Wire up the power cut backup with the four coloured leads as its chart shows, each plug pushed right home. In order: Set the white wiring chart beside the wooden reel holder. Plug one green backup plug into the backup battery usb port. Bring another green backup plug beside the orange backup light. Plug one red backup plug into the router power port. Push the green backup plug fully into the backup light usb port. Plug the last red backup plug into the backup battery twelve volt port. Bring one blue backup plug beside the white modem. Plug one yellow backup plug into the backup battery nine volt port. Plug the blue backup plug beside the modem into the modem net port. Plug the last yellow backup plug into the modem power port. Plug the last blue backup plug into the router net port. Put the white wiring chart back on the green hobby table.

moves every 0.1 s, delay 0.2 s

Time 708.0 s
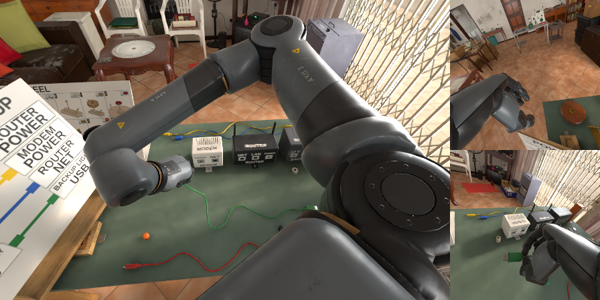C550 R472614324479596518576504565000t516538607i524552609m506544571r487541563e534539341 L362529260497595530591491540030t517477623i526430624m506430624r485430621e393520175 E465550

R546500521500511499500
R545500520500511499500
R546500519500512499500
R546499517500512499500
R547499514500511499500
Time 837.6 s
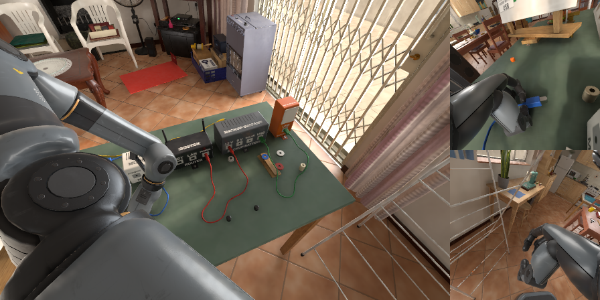C550 R611582266519596522549510414007t517530607i525563609m506544575r487540567e620526200 L434655317475596515537495593000t519464603i525442604m506456570r487460562e413538323 E535550

Lt498502504i500498504m500500497
Lm500500497r500499498
Lt498503504i500497504
Lt498505505i500495505m500500502r500499502
L499507502500494500500m500500504r500500504
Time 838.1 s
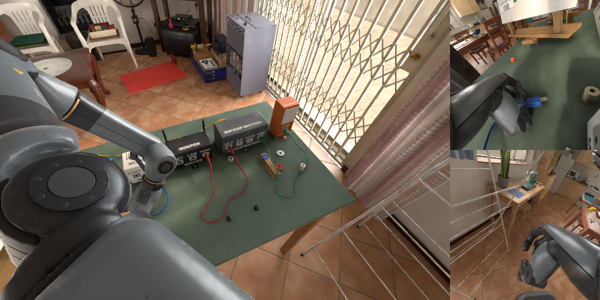C550 R611582266519596522549510414007t517530607i525563609m506544575r487540567e620526200 L434655317475596515537495593000t519464603i525442604m506456566r487459558e413538323 E535550

L499503502500487499500t498506505i501493505m500500505r500501505
L499500502500484499500t498509504m500500504r500501504
L500498501500484500500
L500501500500489500500t499501502i500500502m500500502r500500502
L500506499
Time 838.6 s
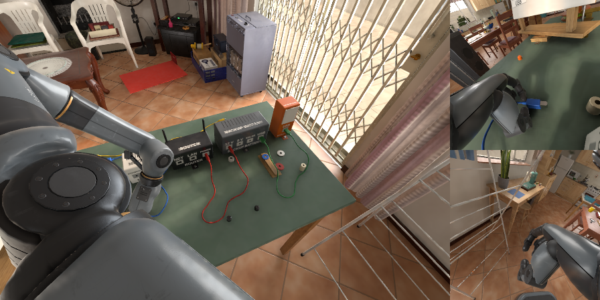C550 R611581266520596522549510414007t517530607i525563609m506544575r487540567e621526199 L434654317473596509517496598007t518470607i525437608m506456572r487460564e411536320 E535550

hold
L500506500m500500501
R499500501 Li500500501
hold
hold
